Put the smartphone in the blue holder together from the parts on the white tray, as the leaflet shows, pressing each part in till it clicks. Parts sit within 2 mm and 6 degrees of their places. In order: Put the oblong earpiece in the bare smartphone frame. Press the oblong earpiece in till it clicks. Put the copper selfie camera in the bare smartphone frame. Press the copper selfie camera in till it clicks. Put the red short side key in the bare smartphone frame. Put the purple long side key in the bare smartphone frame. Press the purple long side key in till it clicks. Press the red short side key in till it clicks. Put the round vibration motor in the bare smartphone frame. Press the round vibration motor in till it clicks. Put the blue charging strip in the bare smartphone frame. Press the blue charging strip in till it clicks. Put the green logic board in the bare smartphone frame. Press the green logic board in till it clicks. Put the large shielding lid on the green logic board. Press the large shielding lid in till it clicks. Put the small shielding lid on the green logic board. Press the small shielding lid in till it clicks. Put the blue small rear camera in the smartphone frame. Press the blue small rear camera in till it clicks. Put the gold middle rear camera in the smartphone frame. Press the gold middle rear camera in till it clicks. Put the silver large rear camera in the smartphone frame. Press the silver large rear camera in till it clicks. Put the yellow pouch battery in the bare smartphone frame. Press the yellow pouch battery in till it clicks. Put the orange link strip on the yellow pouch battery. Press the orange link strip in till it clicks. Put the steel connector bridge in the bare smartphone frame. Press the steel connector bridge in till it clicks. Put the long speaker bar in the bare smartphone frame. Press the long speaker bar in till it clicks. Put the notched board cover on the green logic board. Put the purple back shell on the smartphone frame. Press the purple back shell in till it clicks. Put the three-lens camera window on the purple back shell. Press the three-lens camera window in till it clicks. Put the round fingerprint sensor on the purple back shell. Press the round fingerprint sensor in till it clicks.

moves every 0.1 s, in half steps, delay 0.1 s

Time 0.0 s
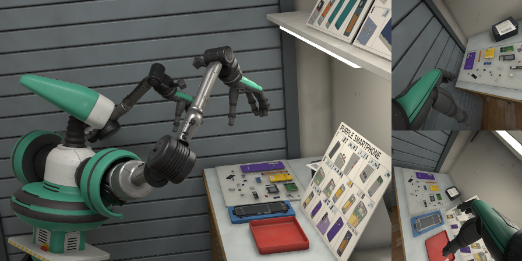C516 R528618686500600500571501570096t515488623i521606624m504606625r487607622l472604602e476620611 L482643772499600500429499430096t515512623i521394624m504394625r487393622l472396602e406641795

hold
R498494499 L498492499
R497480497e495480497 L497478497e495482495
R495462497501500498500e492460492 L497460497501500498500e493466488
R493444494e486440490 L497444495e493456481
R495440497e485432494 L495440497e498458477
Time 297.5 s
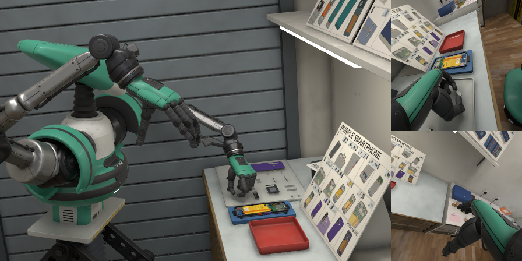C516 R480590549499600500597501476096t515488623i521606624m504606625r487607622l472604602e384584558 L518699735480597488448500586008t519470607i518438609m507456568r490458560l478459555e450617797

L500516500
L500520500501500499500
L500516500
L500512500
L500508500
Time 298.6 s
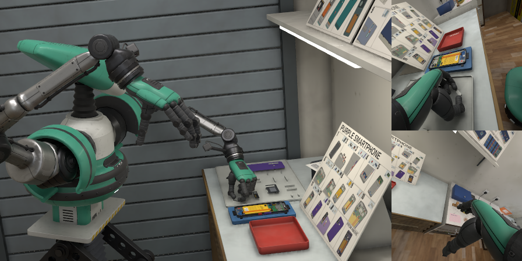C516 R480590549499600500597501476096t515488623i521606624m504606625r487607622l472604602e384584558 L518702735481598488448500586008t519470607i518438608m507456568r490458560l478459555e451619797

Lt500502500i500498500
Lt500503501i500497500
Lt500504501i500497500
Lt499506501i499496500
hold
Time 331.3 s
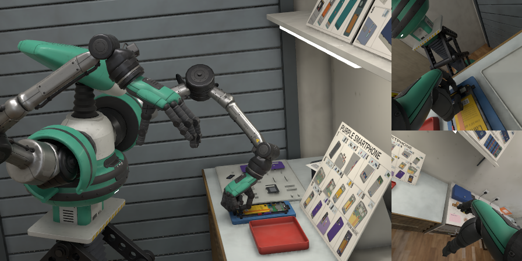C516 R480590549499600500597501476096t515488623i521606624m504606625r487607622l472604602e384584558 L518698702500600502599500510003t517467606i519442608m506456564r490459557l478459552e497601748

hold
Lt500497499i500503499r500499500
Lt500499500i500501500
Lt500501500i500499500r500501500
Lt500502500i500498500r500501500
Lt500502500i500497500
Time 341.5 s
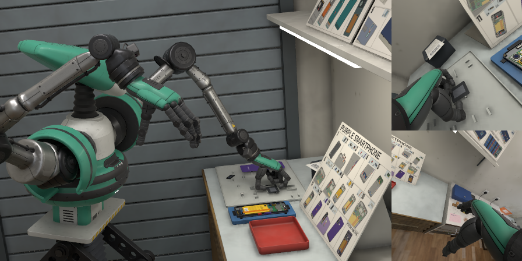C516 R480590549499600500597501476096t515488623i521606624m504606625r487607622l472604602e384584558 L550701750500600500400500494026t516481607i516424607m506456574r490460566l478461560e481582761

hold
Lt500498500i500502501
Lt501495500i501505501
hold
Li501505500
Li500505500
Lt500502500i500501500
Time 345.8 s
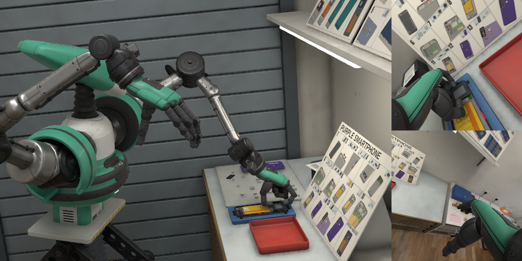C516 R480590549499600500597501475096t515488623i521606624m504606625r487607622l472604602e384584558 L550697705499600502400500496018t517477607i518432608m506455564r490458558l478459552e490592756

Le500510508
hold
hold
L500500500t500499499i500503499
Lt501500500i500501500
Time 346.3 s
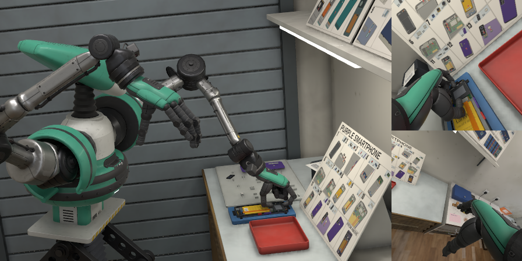C516 R480590549499600500597501476096t515488623i521606624m504606625r487607622l472604602e384584558 L550698705499600503400500496018t517477607i518432608m506455564r490458558l478459552e490594758

Lt500501500i500499500
Lt499502500i500498500
Lt499503500i500497500
Lt500504500i500496500
Lt499507501i499489499m500501504r500501502l500501502
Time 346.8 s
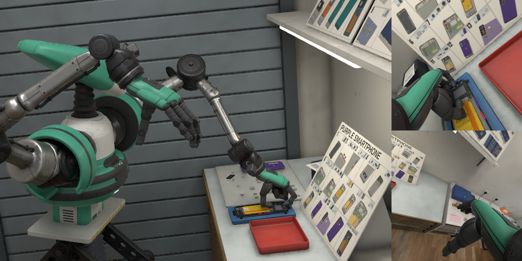C516 R480590549499600500597501475096t515488623i521606624m504606625r487607622l472604602e384584558 L550698705500600503400500496022t517479607i517430608m506455564r490458558l478459552e490594758

Lt499505500i498489499m500500506r500503503l500501504
Lt499502500i498491499m500500506r500501506l500501503
Lt498500500i499498500m500500505r500500505
L500496500t499500499i500502500m500501504l501500502
L500488500i500503501r500500502e495502512
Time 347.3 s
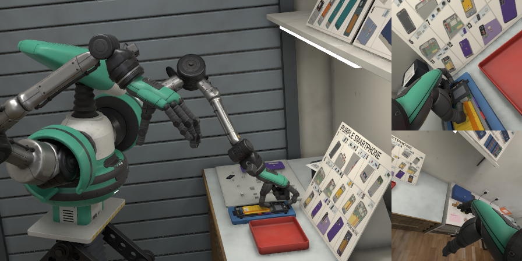C516 R480590549499600500597501475096t515488623i521606624m504606625r487607622l472604602e384584558 L550698705499600503400500496032t515484607i516418607m506456572r490460564l478461555e490594758

L500480503t501496499i501508500r500500502l501500504e491498516
L500476506497498500500t502490499i502512500m500500501e488496519
L503476508496498499500t502488500i502512500
L503478508496498499500t501495500i500500499
L502484507t500500499i500500499m500500498r500500498l500500499
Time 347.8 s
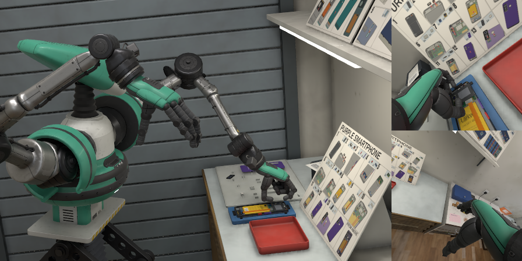C516 R480590549499600500597501476096t515488623i521606624m504606625r487607622l472604602e384584558 L550693706500600501400500495015t517474606i518432608m506457574r490460566l479461560e488594761

Lt499504500i500504500m499500500r500501500l500501500
Lt500499500i500504501r500500501
Lt500497501i500504501m500500501r500500501
Lt501496500
Li500501500l500499500
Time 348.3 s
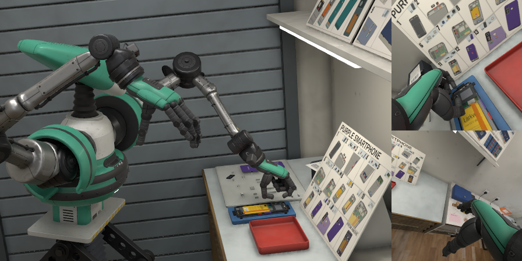C516 R480590549499600500597501476096t515488623i521606624m504606625r487607622l472604602e384584558 L550692707500600501400500495013t517474607i517434608m506457574r490460566l479462560e487593763

Lt500499499i500503499m500500499r500500499l500499499
Lt500499500i500501500m500499500r499500500l500499500
Li500502499
Li500499500m500500501
hold
Lr501500500l501501500
L500502500
L500514500
L500524500497498500500
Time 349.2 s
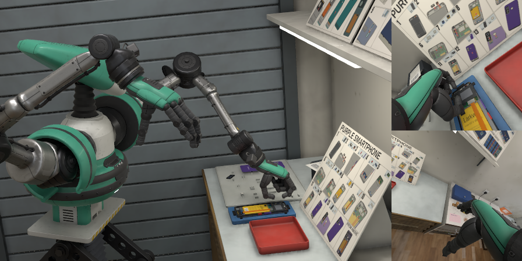C516 R480590549499600500597501475096t515488623i521606624m504606625r487607622l472604602e384584558 L550692707500600501400500494010t517471606i518435608m506457574r490460566l479461560e487593763

L500528500
L501524499
L501518499
L500512500
L499510501
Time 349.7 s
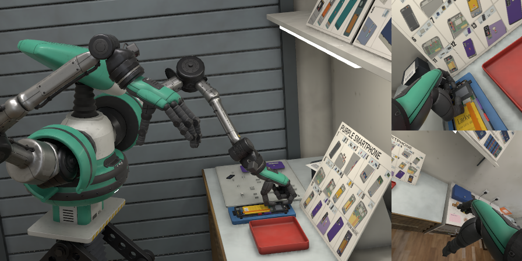C516 R480590549499600500597501476096t515488623i521606624m504606625r487607622l472604602e384584558 L550698706500600500400500494010t517471606i518435608m506457574r490460566l479461560e489596761

L499508501
L499508501
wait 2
Lt500500501
L499506501i499500502
L499496501
L499484501
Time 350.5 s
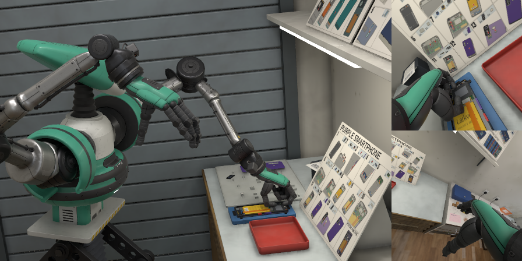C516 R480590549499600500597501476096t515488623i521606624m504606625r487607622l472604602e384584558 L550698706500600499400500494010t517471606i518436607m506457574r490460566l479461560e489597761

L499470501
L500460500
L500458500i500500499
L500464500
L500480500
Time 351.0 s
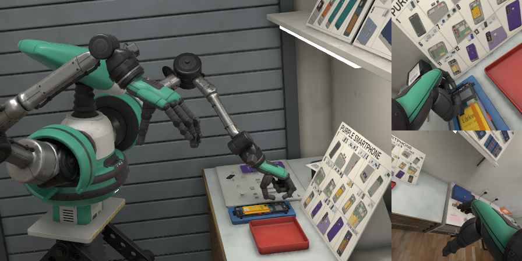C516 R480590549499600500597501476096t515488623i521606624m504606625r487607622l472604602e384584558 L550691706500600499400500494010t517471607i517435609m506457574r490460566l479461560e487593763

L500492500
hold
hold
hold
L500500503
L499500504 B501499499
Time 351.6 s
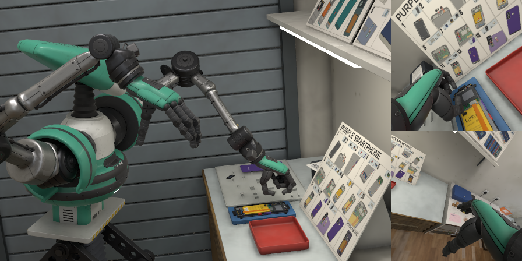C516 R480590549499600500597501476096t515488623i521606624m504606625r487607622l472604602e384584558 L550689706500600500400500494010t517471607i517435608m506457574r490460566l479461560e486592764

L498500509 B501498498
L499500510500498500500 B501497498
L498500511 B502496498
L497498516 B502495497
L497498519 B503495496
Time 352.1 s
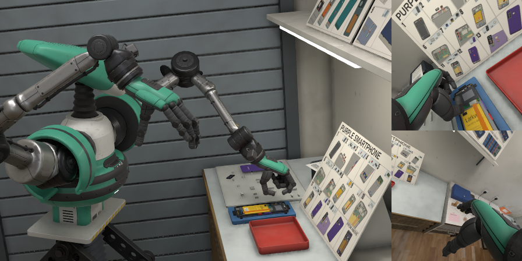C516 R480590547499600500597501475096t515488623i521606624m504606625r487607622l472604602e384584557 L550689707500600499400500493010t517471607i517435608m506457574r490460566l479461560e485592764

L494500522500498500500 B503494496
L494500524 B504493496
L495500527500498500500 B503492495
L493498529500498500500 B504492494
L491500532 B504491494
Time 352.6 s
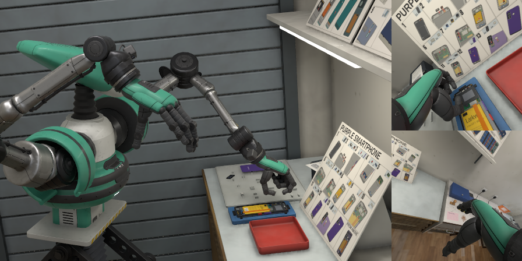C516 R479590542499600500596501473096t515488623i521606624m504606625r487607622l472604602e383584554 L550689707500600499400500494010t517471607i517435608m506457574r490460566l479461560e484593764

L492498533500496500500 B505491494
L493500536 B505490494
L493500536 B505489493
L491502539502498501500 B505488492
L491498539501496498500 B506488492
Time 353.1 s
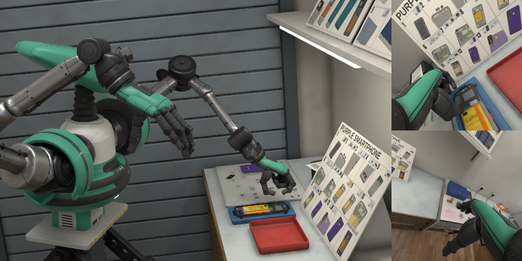C516 R477590535499600500596501471096t515488623i521606624m504606625r487607622l472604602e381584549 L550689707500600499400500494010t517471607i517435608m506457574r490460566l479461560e482595764

L491498542501496498500 B506488492
L492500545500496500500e468510530 B506488492
L492500548e465512531 B506487491
L490498548500496500500e463522534 B506487491
L489498547500496500500 B506486491
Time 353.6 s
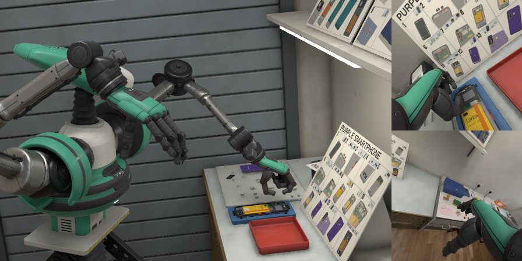C516 R474590526499600500595501468096t515488623i521606624m504606625r487607622l472604602e379584543 L551689707500600499400500494010t517471607i517435608m506457574r490460566l479461560e478599764

L489498547502496501500 B507486491
L489500547502496501500 B507486491
L491500546 B507487491
L490502547500496500500 B507486491
L489500549500496500500 B507486491
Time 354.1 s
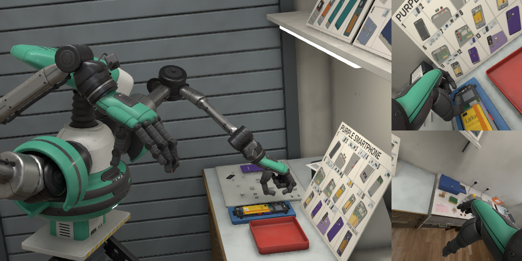C516 R470590517499600500594501465096t515488623i521606624m504606625r487607622l472604602e376584537 L550689706500600499400500494010t517471607i517435608m506457574r490460566l479461560e473602761

L488500548500496500500 B506486491
L489498546502496501500 B506487491
L489500546502496501500 B506487491
L490500546500496500500 B507487491
L490500546500496500500 B506487492
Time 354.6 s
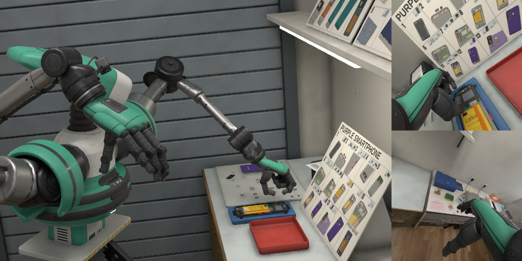C516 R466590507499600500593501462096t515488623i521606624m504606625r487607622l472604602e373584530 L550689706500600500400500494010t517471607i517435608m506457574r490460566l479461560e471593751

L491498542 B506487492
L491500542500496500500 B506488492
L490500541 B506488492
L493500541500496500500 B505489492
L492500538 B505489493
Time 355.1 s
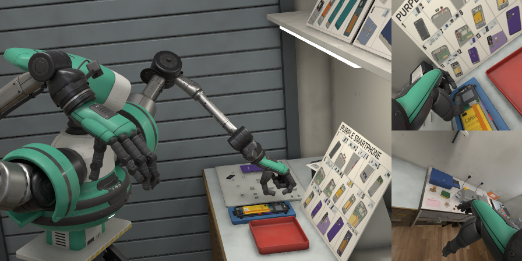C516 R463590498499600500591501460096t515488623i521606624m504606625r487607622l472604602e370584524 L550689706500600499400500493010t517471607i517435608m506457574r490460566l479461560e470587742

L492498535 B505490493
L493500533500498500500 B505490494
L494500532500496500500 B504491494
L494500529 B504492495
L493500526 B504493495
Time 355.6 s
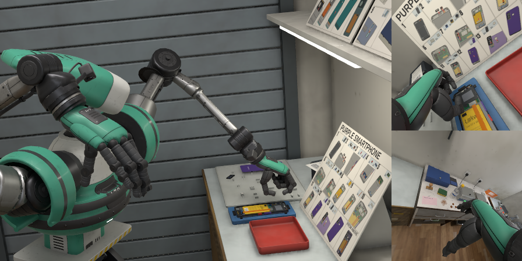C516 R460590492499600500591501458096t515488623i521606624m504606625r487607622l472604602e368584519 L550689706500600499400500493010t517471607i517435608m506457574r490460566l479461560e469584734

L495500523500498500500 B504493496
L497500521 B503494496
L497498517 B502495496
L495498516 B502496497
L497500512500498500500 B501496498
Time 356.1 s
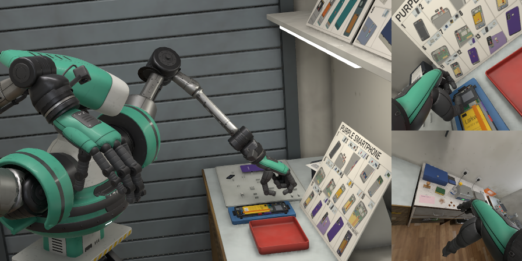C516 R458590488499600500590501456096t515488623i521606624m504606625r487607622l472604602e366584516 L551689706500600499400500494010t517471607i517435608m506457574r490460566l479461560e469582729

L498500511 B501497498
L499502506
L498500503 B501499499
hold
hold
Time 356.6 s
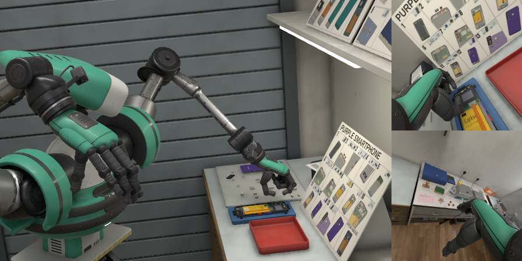C516 R457590486499600500590501456096t515488623i521606624m504606625r487607622l472604602e365584515 L550689706500600499400500493010t517471607i517435608m506457574r490460566l479461560e469582728

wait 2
Lt500501501i500499502m500500501
Lt501506508i499491511m499500510
Lt500520516i499477516m498486534
Lt499532515i502466513m499456547
Lt498530508i506472505m499443537
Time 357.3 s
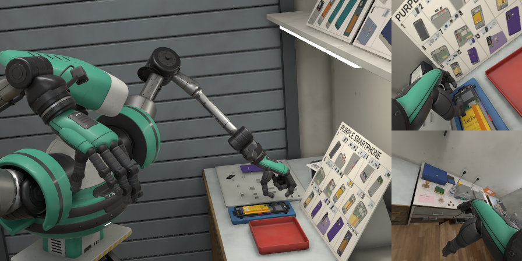C516 R457590486499600500590501456096t515488623i521606624m504606625r487607622l472604602e365584515 L550689706500600499400500493024t518479616i516423620m505456589r490460566l479461560e469582727

Lt499520501i506488500m502452515
Lt499509498i505495499m502480502
Lt499505499m501491499
hold
Lt499496501i500502500m500499499
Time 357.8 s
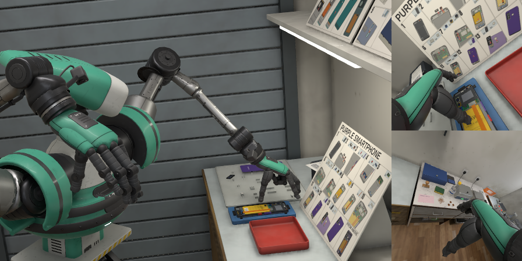C516 R457590486499600500590501456096t515488623i521606624m504606625r487607622l472604602e365584515 L550689706500600499400500493096t516511623i524395625m506396626r490460566l479461560e469582727

L498500515500494500500t500488502i500507501m500507500
L498500536500486500500t500492501i500511500m500512500
L500498560500476500500t500495500m500512500
L499498578500466500500t500497500m500504500
L499500590500462500500t500496500m500503500
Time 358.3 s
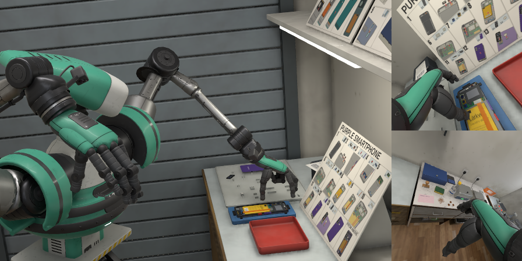C516 R457590486499600500590501456096t515488623i521606624m504606625r487607622l472604602e365584515 L550689712500600499401500485081t515502625i524408626m506405626r490460566l479461560e467582728

L498500594500460500500i500501500
L497500593500460500500t500501500i500501500m501500500
L497500593502460501500t500499500i500499500m501500500
L498500591502460501500i500499500
L499500592500460500500m500501500e516502496
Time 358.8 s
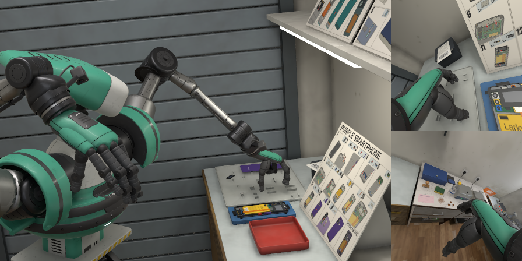C516 R457590486499600500590501456096t515488623i521606624m504606625r487607622l472604602e365584515 L549689736501600499412500452077t515500625i524409625m507407626r490460566l479461560e466582728

L498500594500460500500
L497500596502460501500
L497500593502460501500
L497500593500460500500
L497500593500460500500
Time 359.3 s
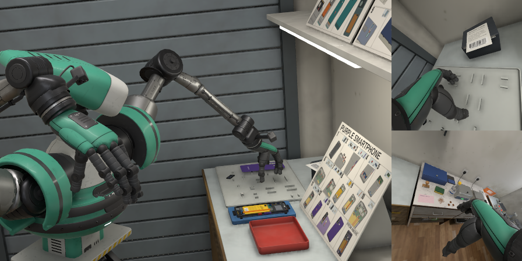C516 R457590486499600500590501456096t515488623i521606624m504606625r487607622l472604602e365584515 L549689759500600499435500424075t515498625i524408625m507408626r490460566l479461560e470584728

L498500594500460500500
L498500594502460501500
L498500594502460501500
L498500594502460501500
L499500592503460499500
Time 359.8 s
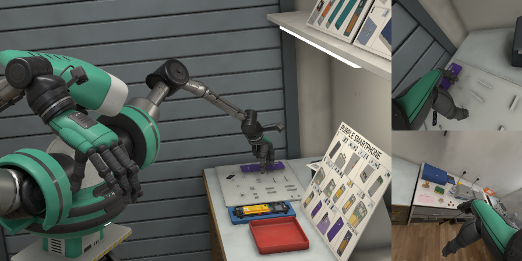C516 R457590486499600500590501456096t515488623i521606624m504606625r487607622l472604602e365584515 L548689783500600499465499406075t515498625i524408625m507408626r490460566l479461560e474594732

L500502588503460499500
L501502582503460499500
L498504566500466500500
L499506550502474501500
L497506529502484501500
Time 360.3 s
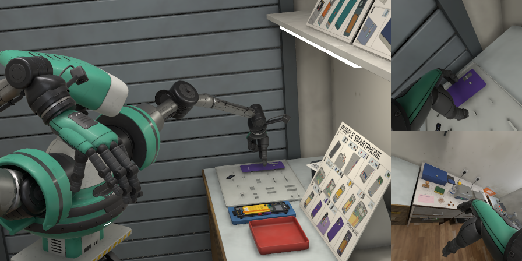C516 R457590486499600500590501456096t515488623i521606624m504606625r487607622l472604602e365584515 L548690804500600499498499400075t515498625i524408625m507408626r490460566l479461560e480613734

L497504512
hold
L500498500
hold
hold
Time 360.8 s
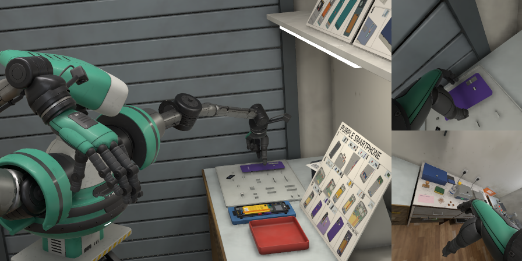C516 R457590486499600500590501456096t515488623i521606624m504606625r487607622l472604602e365584515 L547690808500600500505500400075t515498625i524408625m507408626r490460566l479461560e482621733

L499512502
L496522502
L496526502
L495520504
L496516502
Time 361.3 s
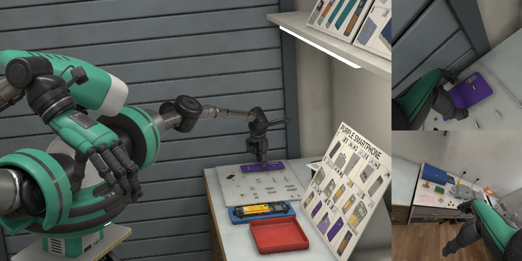C516 R457590486499600500590501456096t515488623i521606624m504606625r487607622l472604602e365584515 L547694808500600500505500400075t515498625i524408625m507408626r490460566l479461560e482623733

L496510502
hold
L500502500
hold
hold
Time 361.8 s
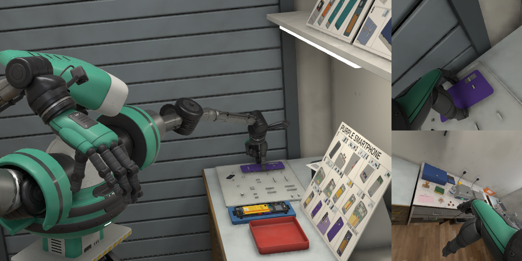C516 R457590486499600500590501456096t515488623i521606624m504606625r487607622l472604602e365584515 L546696809500600500505500400075t515498625i524408625m507408626r490460566l479461560e482625733

Lt500498500i500503500m500503500
Lt500496500i500505500m500505500
Li500505500
Lt500499500i500505500m499500500
Lt500498500i500502500m500501499
Lt500493500i500503500m500504499r500500498l500499498
Lt500492500r500500497l500500498
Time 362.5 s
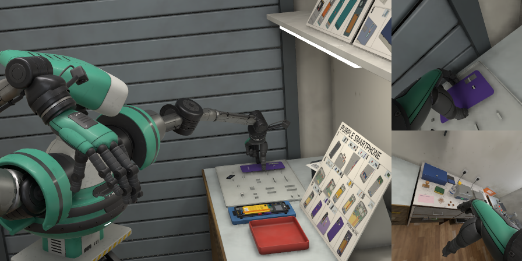C516 R457590486499600500590501456096t515488623i521606624m504606625r487607622l472604602e365584515 L546696809500600500505500400069t515496624i524413625m506412625r490460566l479461560e482625733

L500498500t500492500i500504500m500504500l500500497
L500498500t500492500i500505500m500504500r500500497l500500498
L500498500t500492500i500506500m500506500l500499498
L500494500500498500500t500492500i500506500m500506500r500499498l500499498
L500490500t500491499r500499498l500499498
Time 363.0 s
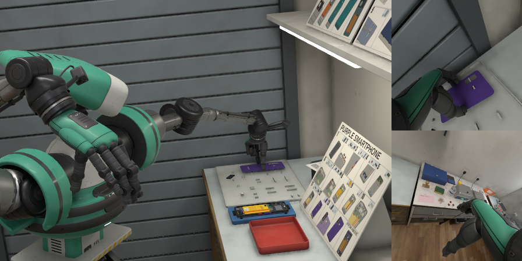C516 R457590486499600500590501456096t515488623i521606624m504606625r487607622l472604602e365584515 L546696809500600500505500400058t515490625i524418625m507416625r491460562l479460556e482624733

L500484500t501489499i499505500m500507499r499499498l500499498
L500480500t501488499r499499497l500499498
L500478500t501486499i499506500m499508499l500499498
L498486499r500499498l500499498
hold
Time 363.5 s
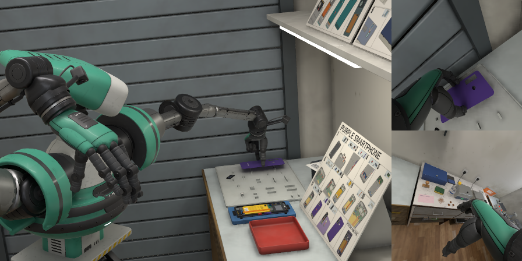C516 R457590486499600500590501456096t515488623i521606624m504606625r487607622l472604602e365584515 L546692809500600500506500400058t514490625i523418626m506416626r490458558l478459552e482622733

L500498500
Lr500499498
hold
L500498496
L499494474
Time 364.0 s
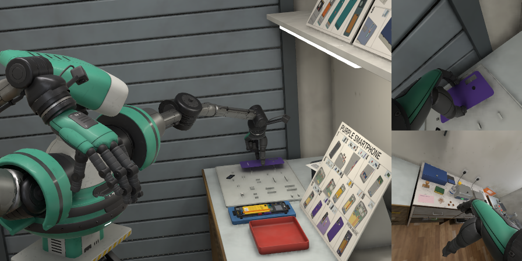C516 R457590486499600500590501456096t515488623i521606624m504606625r487607622l472604602e365584515 L546691809500600500506500400058t514490625i523419626m506416626r490457556l478458551e482621733

L496492447
L488492417
L484496396
L483496386e490414481
L486498385
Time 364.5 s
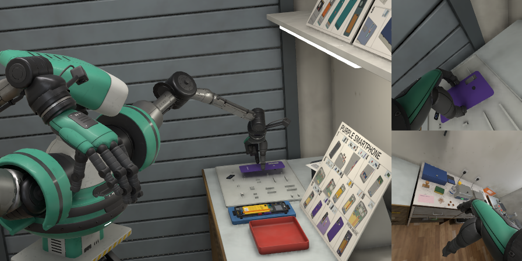C516 R457590486499600500590501456096t515488623i521606624m504606625r487607622l472604602e365584515 L545690791501600501506501400058t514490625i523419626m506416626r490457556l478458551e479603733

L489498385
L490498386
L490498386497498501500
L489498385
L490498386
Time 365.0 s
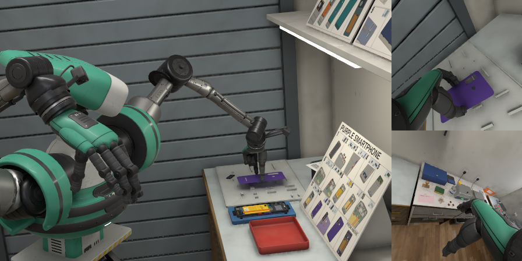C516 R457590486499600500590501456096t515488623i521606624m504606625r487607622l472604602e365584515 L541690762501600500507500400058t514490625i523419626m506416626r490457556l478458551e477589727

L490498386e507482483
L490498386499500502500
L490498386
L490498386
L490500386
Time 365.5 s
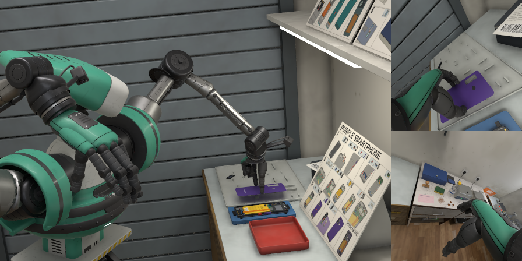C516 R457590486499600500590501456096t515488623i521606624m504606625r487607622l472604602e365584515 L538690733500600501508501400058t514490625i523419626m506416626r490457556l478458551e478584724

L490500390e525516494
L492500398e526518495
L493498417e525520494
L495498441e518518497
L498500468497498501500
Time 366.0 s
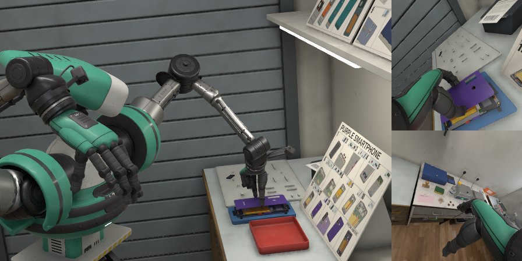C516 R457590486499600500590501456096t515488623i521606624m504606625r487607622l472604602e365584515 L536690708500600501508501400058t514490625i523419626m506416626r490457556l478458551e484588722

hold
hold
hold
L499506497
L500510496
